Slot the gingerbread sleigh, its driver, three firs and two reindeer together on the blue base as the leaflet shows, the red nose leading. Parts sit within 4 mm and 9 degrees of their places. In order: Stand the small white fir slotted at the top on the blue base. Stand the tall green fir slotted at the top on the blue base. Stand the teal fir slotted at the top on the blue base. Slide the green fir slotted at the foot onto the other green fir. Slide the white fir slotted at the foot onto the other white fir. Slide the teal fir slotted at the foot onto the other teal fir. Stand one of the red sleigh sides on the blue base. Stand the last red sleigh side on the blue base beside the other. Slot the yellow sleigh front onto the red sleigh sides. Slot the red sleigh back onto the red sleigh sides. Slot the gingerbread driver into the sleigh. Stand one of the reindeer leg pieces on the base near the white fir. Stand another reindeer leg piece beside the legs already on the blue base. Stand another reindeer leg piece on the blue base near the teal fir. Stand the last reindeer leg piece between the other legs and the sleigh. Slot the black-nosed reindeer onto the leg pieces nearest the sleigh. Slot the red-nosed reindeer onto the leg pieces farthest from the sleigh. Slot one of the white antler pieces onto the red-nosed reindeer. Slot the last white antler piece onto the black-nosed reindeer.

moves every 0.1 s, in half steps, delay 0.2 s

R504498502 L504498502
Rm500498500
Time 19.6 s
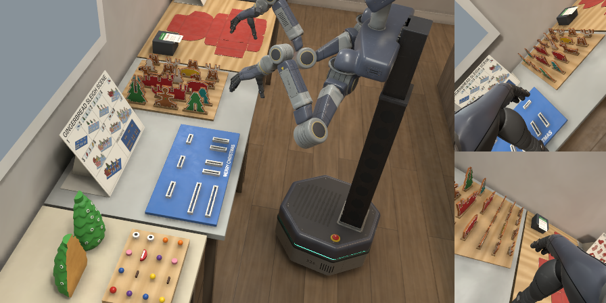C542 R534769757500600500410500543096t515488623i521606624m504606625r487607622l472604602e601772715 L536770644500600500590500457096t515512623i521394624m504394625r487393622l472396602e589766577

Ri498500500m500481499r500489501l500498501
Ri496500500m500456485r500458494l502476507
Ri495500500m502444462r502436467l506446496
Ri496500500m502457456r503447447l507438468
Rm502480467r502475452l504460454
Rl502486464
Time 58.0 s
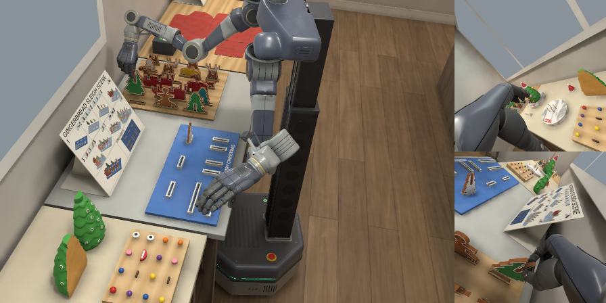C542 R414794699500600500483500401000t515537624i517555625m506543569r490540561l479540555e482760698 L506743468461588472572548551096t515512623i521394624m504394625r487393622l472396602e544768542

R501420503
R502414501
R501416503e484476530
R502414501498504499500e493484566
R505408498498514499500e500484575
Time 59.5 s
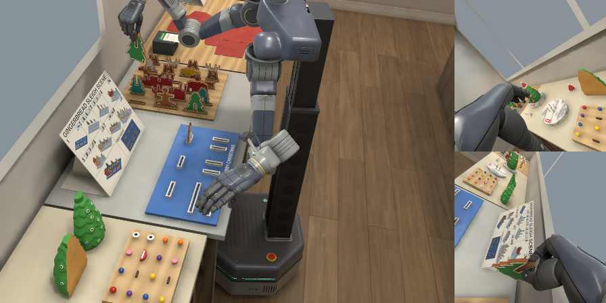C542 R425736671499600501446500416000t515537624i517555625m506543569r490540561l479540555e476747712 L506743467461588472572548551096t515512623i521394624m504394625r487393622l472396602e544768542

R542494403498524499500e485474494
R541498404498526499500e482480469
R541500404498526499500e483488446
R542502403497526501500e486488434
R542508403499526502500
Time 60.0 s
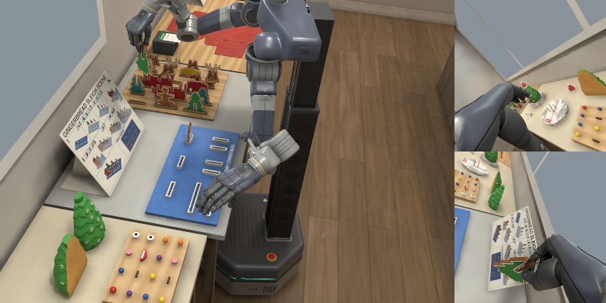C542 R436734644499600501428500431000t516537624i516555626m506543568r490541560l479540555e472741706 L506743467461588472572548551096t515512623i521394624m504394625r487393622l472396602e544769541

R543512405500526500500
R542514407500526500500
R540516406499524502500
R540522406499524502500
R542530407500526500500
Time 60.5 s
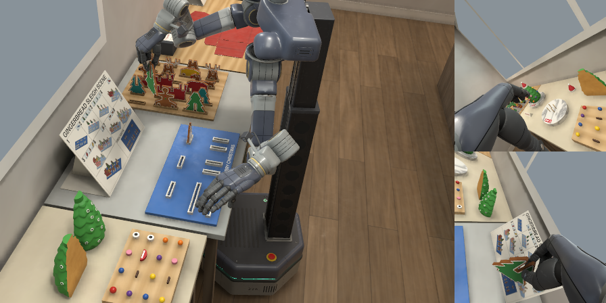C542 R447737614499600502412500452000t516537624i516555626m506543568r490541560l479540555e470738685 L506743467461588472572548551096t515512623i521394624m504394625r487393622l472396602e544768542

R541536411500526500500e520490420
R538542412499524502500t500504499e525492424
R536548415497524501500e533498425
R536556422498526499500e540504428
R534566427500526500500e543502431
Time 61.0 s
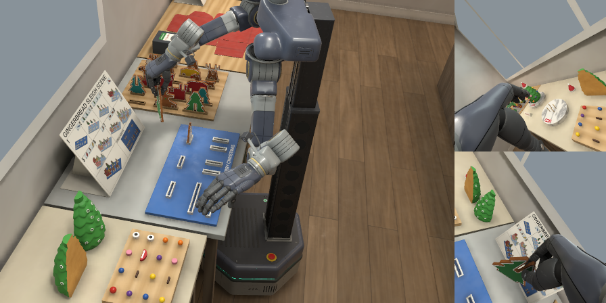C542 R457747591499600502404500472000t516537624i516555626m506543568r490541560l479540555e476736663 L506743467461588472572548551096t515512623i521394624m504394625r487393622l472396602e544769542

R529574434499524502500
R526580441499524502500
R524588451500524500500
R520592461500524500500
R515596469499526502500
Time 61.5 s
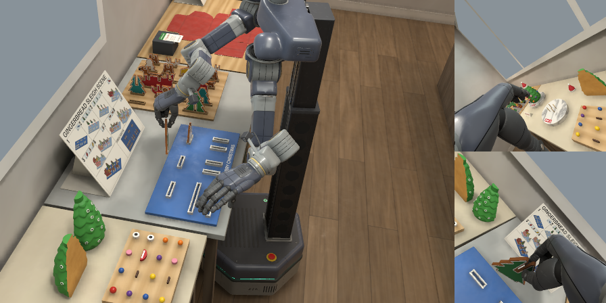C542 R464767572500600503400500496000t516537624i516555626m506543568r490541560l479540555e489738646 L506743467461588472572548551096t515512623i521394624m504394625r487393622l472396602e544769542

R511598479499524502500
R509594489500522500500
R507580494498520499500
R503558499497514501500
R501534503499508502500
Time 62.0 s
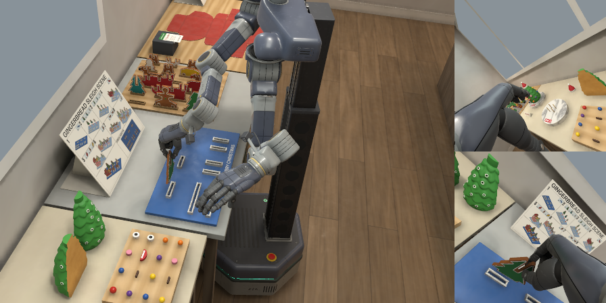C542 R467796564500600503402500520000t516537624i516555626m506543568r490541560l479540555e503741636 L506743467461588472572548551096t515512623i521394624m504394625r487393622l472396602e544769542

R503514503500504500500
hold
hold
hold
Rt499504499
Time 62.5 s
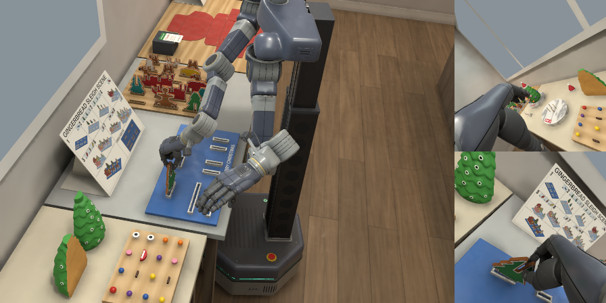C542 R467801564500600503403500524000t516537624i516555626m506543568r490541560l479540555e506740634 L506743467461588472572548551096t515512623i521394624m504394625r487393622l472396602e544769542

hold
R500496504
hold
hold
hold
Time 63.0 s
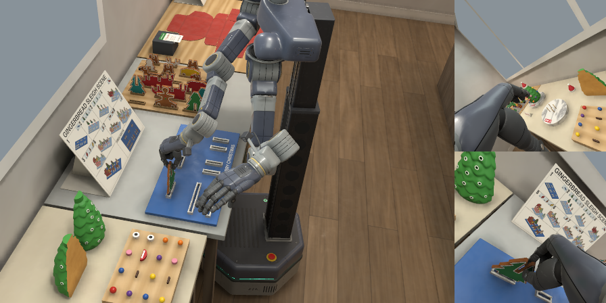C542 R467800564500600503403500523000t514537624i516555626m506543568r490541560l479540555e506740635 L506743467461588472572548551096t515512623i521394624m504394625r487393622l472396602e544769542

R503502503
R503504503499502502500
R505506504
R503506503497502501500
R503508503
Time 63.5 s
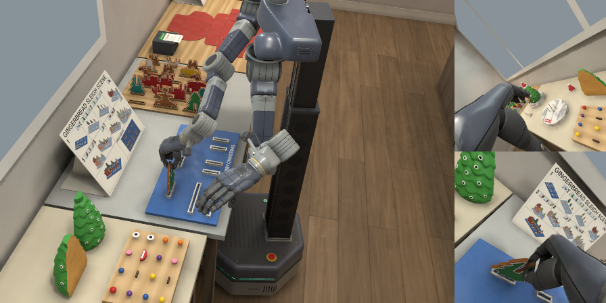C542 R467801564500600503403499524000t514537624i516555626m506543568r490541560l479540555e507740634 L506743467461588472572548551096t515512623i521394624m504394625r487393622l472396602e544769542

R501510503
R503508499
R502502496
R502502501495500502500
R503506510492500503500
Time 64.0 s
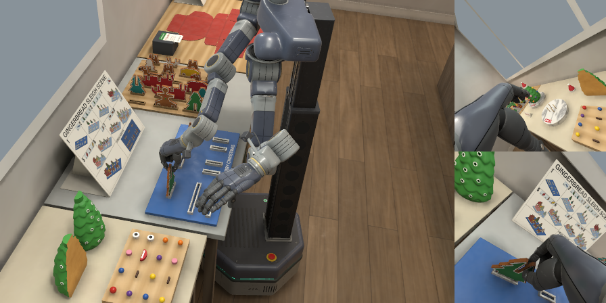C542 R467804564500600502403499525000t514537624i516555626m506543568r490541560l479540555e509740633 L506743467461588472572548551096t515512623i521394624m504394625r487393622l472396602e544769542

R501512518490500503500
R505514519488500502500t502504499
hold
hold
R504500502
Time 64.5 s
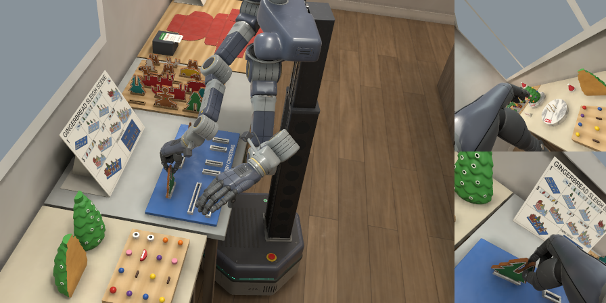C542 R467807566498600494403499525000t515537624i516555626m506543568r490541560l479540555e503748641 L506743468461588472572548551096t515512623i521394624m504394625r487393622l472396602e544769542

R504500502498500499500
hold
R500500504
Rt500503499i500497499
Rt500501500i500499500
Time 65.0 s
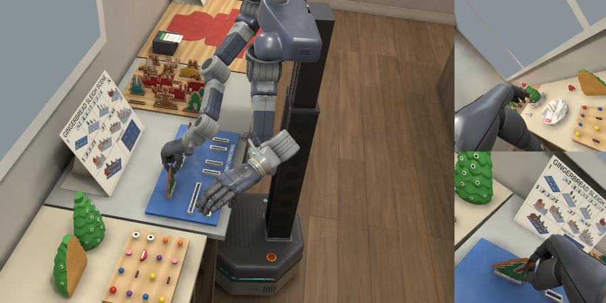C542 R468807566498600493403500525000t515537625i516555626m506543568r490541560l479540555e503748641 L506743467461588472572548551096t515512623i521394624m504394625r487393622l472396602e544769542

Rt500499500i500501500
Rt500498500i500502500
Rt500496500i499503500
Rt500495500i499505500
Rt500494500i499508500m500500502r500500502l500500502
Rm500499503
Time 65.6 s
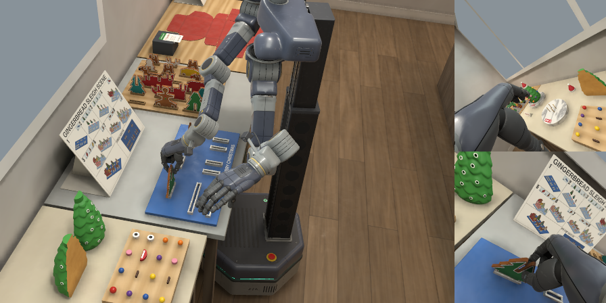C542 R468807566498600494403500525004t515532625i516559626m506543568r490541560l479540555e503748641 L506743467461588472572548551096t515512623i521394624m504394625r487393622l472396602e544769542

Rm500500505r499500503
Rm500499503l500500502
R501496503m500500502r500500502
R501482503500496500500m500501502r500500502
R502462505500492500500
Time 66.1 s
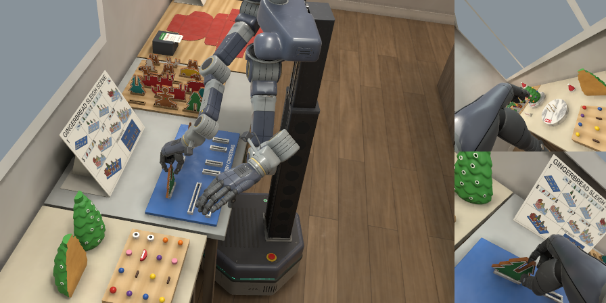C542 R468807566498600494403500525010t515529625i515565626m507543573r490541564l478540558e503748641 L506743467461588472572548551096t515512623i521394624m504394625r487393622l472396602e544769542

R499438513502486501500r500499501l501499501
R494418519502480501500r500499501
R489408532500476500500
R485406548501476498500e447496550
R479414563503476499500e446496558
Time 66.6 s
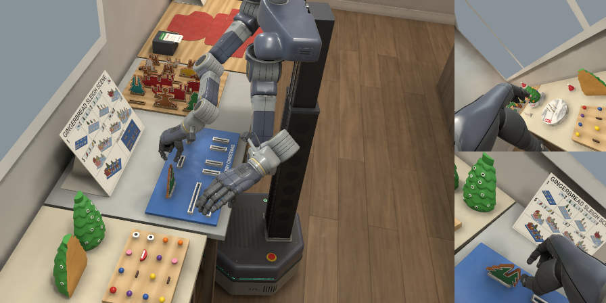C542 R466789569499600494401499510011t515529625i515565626m507544574r490540566l479539560e494749649 L506743467461588472572548551096t515512623i521394624m504394625r487393622l472396602e544769542

R475422572502474501500e450500566
R473436582502474501500
R470444589502474501500
R469454593501474498500
R467460597501474498500
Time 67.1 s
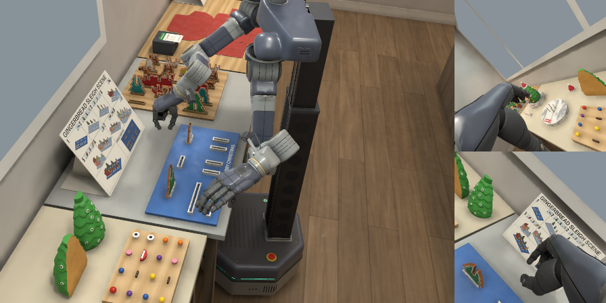C542 R459770589500600495401499486011t515529625i515565626m507544574r490540566l479539560e481750668 L506743467461588472572548551096t515512623i521394624m504394625r487393622l472396602e544769542

R466468599502474501500e480508591
R466474600502476501500
R466480600503476499500
R466484600503474499500
R465488602502474501500
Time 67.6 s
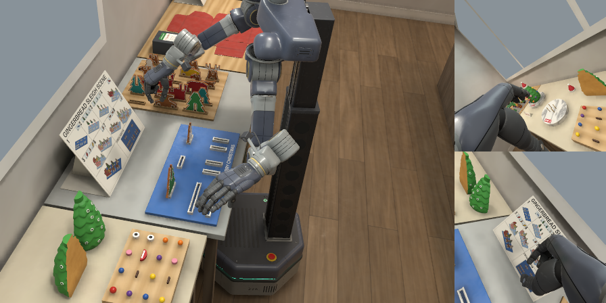C542 R449761616501600496407500463011t515529625i515565626m507544574r490540566l479539560e478754693 L506743467461588472572548551096t515512623i521394624m504394625r487393622l472396602e544769541

R465490602500474500500e521512586
R464492604500474500500
R464494604502474501500
R465498602502474501500
R463500602502474501500
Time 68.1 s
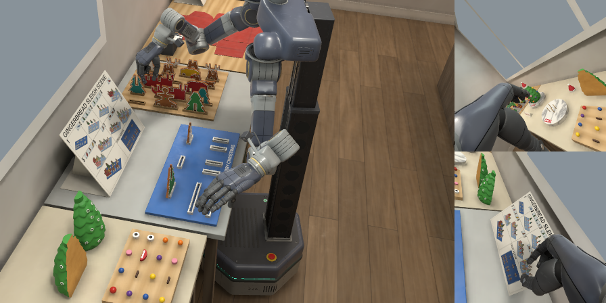C542 R438759647502600497420500439011t515529625i515565626m507544574r490540566l479539560e484758716 L506743468461588472572548551096t515512623i521394624m504394625r487393622l472396602e544769542

R462502603502474501500
R464504604502474501500e521492549
R464506604500474500500
R465510602499474502500
R465516602501474503500
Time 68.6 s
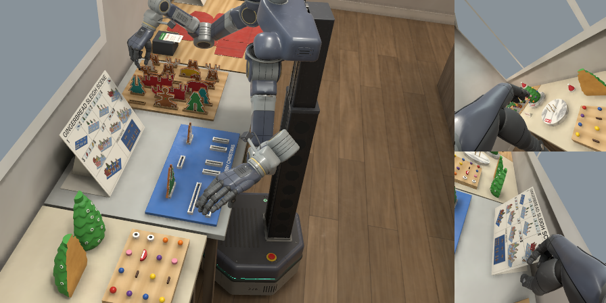C542 R429760672502600498436500423011t515529625i515565626m507544574r490540566l479539560e491757729 L506743467461588472572548551096t515512623i521394624m504394625r487393622l472396602e544769541

R466522600502474501500
R466528599502476501500
R467536597501476503500
R469548591501474503500
R472560584502474501500
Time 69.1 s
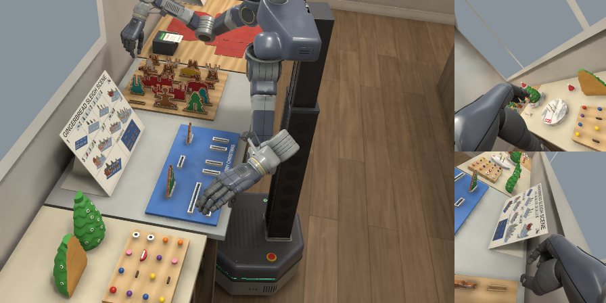C542 R419767699501600499455499411011t515529625i515565626m507544574r490540566l479539560e492753736 L506743467461588472572548551096t515512623i521394624m504394625r487393622l472396602e544769541

R478576571502474501500e489478506
R482586555501474503500
R489590537501476503500
R495586517501480503500
R500568506501488503500
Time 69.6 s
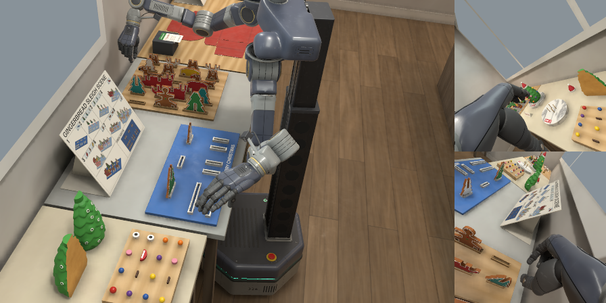C542 R412791716501600499480499402011t515529625i515565626m507544574r490540566l479539560e489749736 L506743468461588472572548551096t515512623i521394624m504394625r487393622l472396602e544768542

R503546503
R504522502
hold
hold
hold
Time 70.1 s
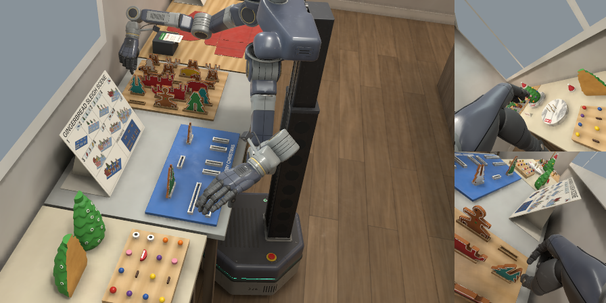C542 R412799717500600500483500401011t515529625i515565626m507544574r490540566l479539560e488750734 L506743468461588472572548551096t515512623i521394624m504394625r487393622l472396602e544768542

hold
hold
R502500501
R503500499
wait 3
R504510502
R504524502501500498500
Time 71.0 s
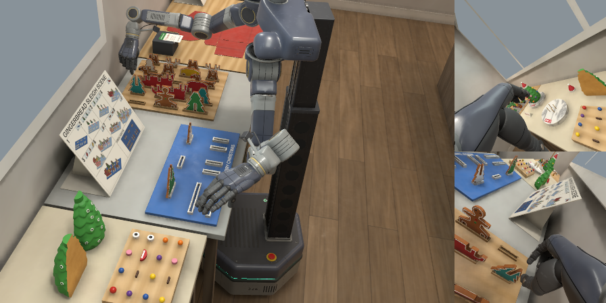C542 R412799716500600500483500401011t515529625i515565626m507544574r490540566l479539560e488751733 L506743468461588472572548551096t515512623i521394624m504394625r487393622l472396602e544768542

R504538502
R502544501
R502540501
R502528501
R502514501
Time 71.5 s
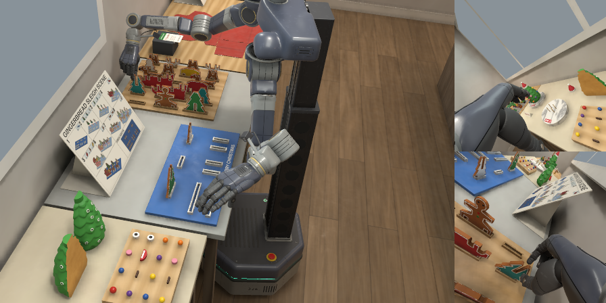C542 R413809716501600500483500401011t515529625i515565626m507544574r490540566l479539560e488752731 L506743468461588472572548551096t515512623i521394624m504394625r487393622l472396602e544768542

hold
hold
Rt500505500i500495500
Rt500506500i500494500
Ri501494500
Rt500505500i501493500
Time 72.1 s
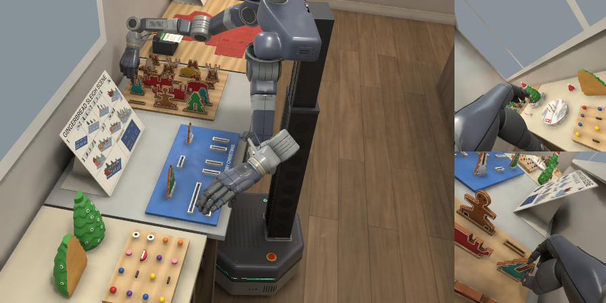C542 R413811716501600500483500401006t515532625i515562626m507544574r490540566l479539560e487752730 L506743468461588472572548551096t515512623i521394624m504394625r487393622l472396602e544768542

Rt500505500i501494500
Rt500505500i501493500
Rt500502499
Rt501505498i501494498m500500498r500500499l500500499
R502498501m500500497r500500497l500500498
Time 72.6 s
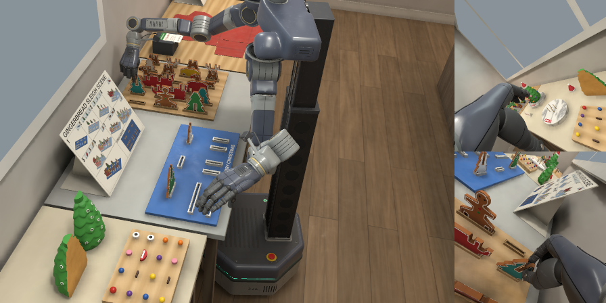C542 R413811716501600500483500401000t515537625i516556627m507544574r490540566l479539560e487752731 L506743468461588472572548551096t515512623i521394624m504394625r487393622l472396602e544768542

R502488501t501508498i501493498l500500497
R502476501m500500497r500500497
R504462502
R502452501m500500497r500501498l500501498
R501452503e500486515
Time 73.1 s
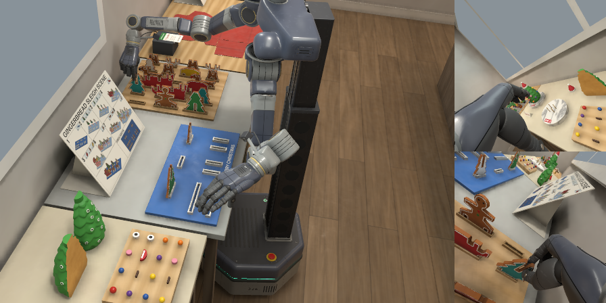C542 R413806716501600500483500401000t515537625i516555627m507544570r490540562l479539557e488752732 L506743468461588472572548551096t515512623i521394624m504394625r487393622l472396602e544768542

R501460503
R504478502
hold
hold
R503484499499496502500
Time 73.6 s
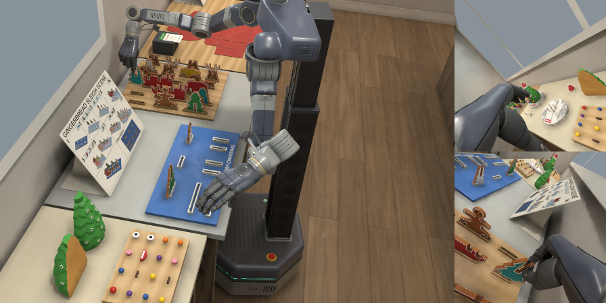C542 R413798716501600500483500401000t515537625i516555627m507544568r490541561l478540555e488750734 L506743468461588472572548551096t515512623i521394624m504394625r487393622l472396602e544769541

R503462497499490502500
R508436490499484502500
R513420477498478499500
R525414460498474499500
R531418444497472501500
